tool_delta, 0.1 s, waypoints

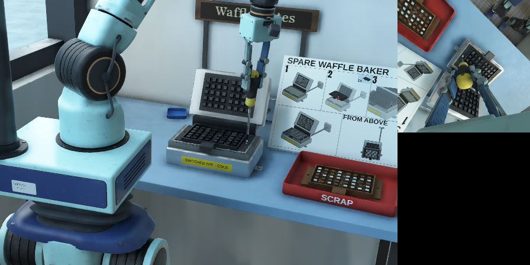R 164 451 1455, -5 100 6, -83 -1 -56, 31. Base. Camera 713, 1 39 92, 100 -4 0

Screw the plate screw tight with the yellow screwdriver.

R500497499494500421490 B500499500
